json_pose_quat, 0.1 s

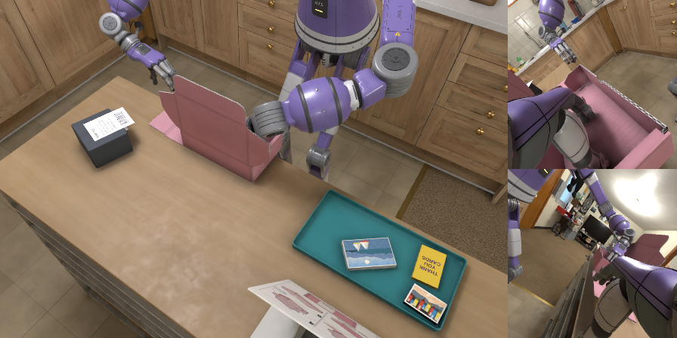R 413 -316 26, 1 38 -92, 2 92 38, 96, tips 15 -12 123, 21 105 124, 4 107 125, -13 107 121. L 492 38 17, 0 0 -100, 16 99 0, 65, tips 15 -8 124, 22 -88 125, 4 -88 125, -13 -89 122. Base. Camera 1086 476 864, -51 -35 -79, -56 83 0
{"right": {"position": [0.413, -0.316, 0.026], "rotation": [0.003, 0.010, 0.981, 0.194], "gripper": 0.096, "thumb": [0.015, -0.012, 0.123], "index": [0.021, 0.105, 0.124], "middle": [0.004, 0.107, 0.125], "ring": [-0.013, 0.107, 0.121]}, "left": {"position": [0.492, 0.038, 0.017], "rotation": [0.001, 0.081, 0.997, 0.000], "gripper": 0.065, "thumb": [0.015, -0.008, 0.124], "index": [0.022, -0.088, 0.125], "middle": [0.004, -0.088, 0.125], "ring": [-0.013, -0.089, 0.122]}, "base": [0.000, 0.000, 0.000]}

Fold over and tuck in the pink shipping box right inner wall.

{"right": {"position": [0.414, -0.326, -0.006], "rotation": [-0.002, -0.002, 0.979, 0.206], "index": [0.021, 0.105, 0.125]}, "left": {"position": [0.492, 0.042, 0.004], "rotation": [0.000, 0.080, 0.997, 0.008], "gripper": 0.067, "thumb": [0.015, -0.006, 0.125], "index": [0.021, -0.088, 0.126], "ring": [-0.013, -0.088, 0.122]}}
